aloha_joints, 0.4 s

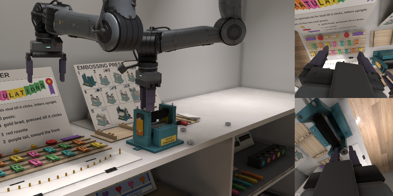R joints -2 12 -54 99 -70 -85 -128, 167 0 156, 0 0 -100, -95 30 0, 32. L joints -9 0 1 112 -2 -97 -15, 400 246 253, 10 0 -99, -29 -96 -3, 94. Torso joints 786. Base. Camera -635 790 413, 70 -69 -20, -70 -71 1
[-0.152, -0.007, 0.012, 1.952, -0.042, -1.696, -0.266, 1.00, -0.040, 0.209, -0.942, 1.734, -1.223, -1.480, -2.231, 0.34, 0.786, 0.000, 0.000, 0.000]

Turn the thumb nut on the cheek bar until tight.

[-0.152, -0.007, 0.012, 1.952, -0.042, -1.696, -0.266, 1.00, -0.040, 0.208, -0.942, 1.734, -1.224, -1.480, -2.230, 0.19, 0.786, 0.000, 0.000, 0.000]
